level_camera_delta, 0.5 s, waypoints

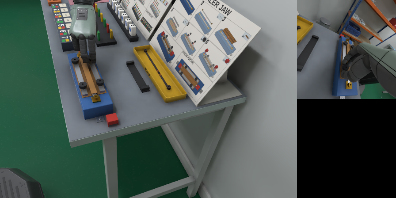R -170 484 735, 0 100 0, 3 0 -100, 25, tips 18 34 148, 32 78 150, 8 78 150, -14 52 68. Base. Camera 1361, 5 68 73, 100 -7 0

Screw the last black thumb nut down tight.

R498502500500416499501t501500500i500500500m500502501r501497508 B500500500
